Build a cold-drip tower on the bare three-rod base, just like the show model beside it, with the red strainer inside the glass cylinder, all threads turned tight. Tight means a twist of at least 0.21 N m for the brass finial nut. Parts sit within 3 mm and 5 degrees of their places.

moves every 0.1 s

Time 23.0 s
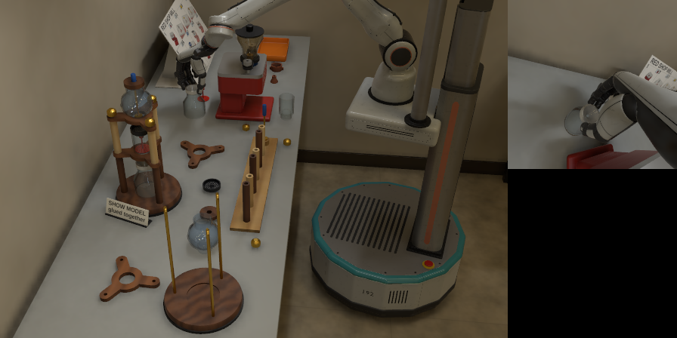C536 R438783770499600496419501559049t522531677i530601678m506600678r482595673l461598655e561674757

hold
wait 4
R502499500t500506499i500496499m500498499
R502498501t500499500i500499500m500499500
Ri500501500m500501500r500501500l500501500
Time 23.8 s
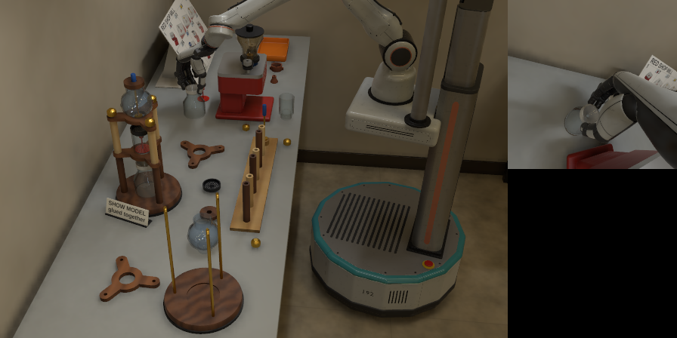C536 R438782770500600496419502559050t522530677i530601678m506601678r482595673l461598655e561674757

Rt500499500i500502500m500502500r500502500l500502500
R501498500t500499500i500503500m500503500r500503500l500503500
Rt500498500i500503500m500503500r500503500l500504500
Rt500494500i500506500m500506500r500511500l500511500
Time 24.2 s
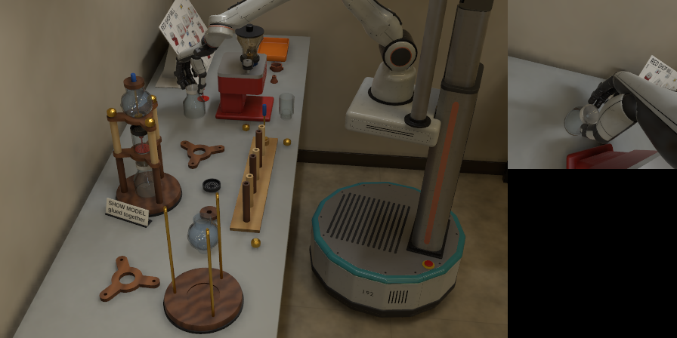C536 R438782770500600496419502559056t521527677i530605678m506604678r482599673l461603655e561674757

Rt500495500r500512500l500511500
Rt500497500
hold
R501497501
